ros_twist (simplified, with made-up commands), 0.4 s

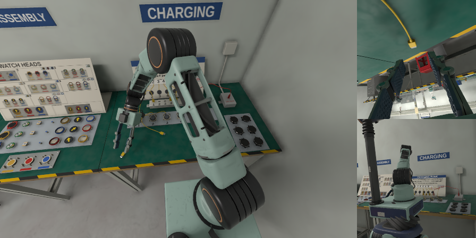R 306 370 61, -65 35 -67, -46 -89 -1, 48. Base. Camera -5 127 651, 60 -7 -80, -11 -99 0

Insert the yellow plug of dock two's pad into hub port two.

twist: {linear: {x: -0.011, y: 0.007, z: -0.024}, angular: {x: 0.02, y: 0.06, z: -0.01}}
gripper: {position: 0.048}
cmd_vel: {linear: {x: 0.000, y: 0.000}, angular: {z: 0.000}}
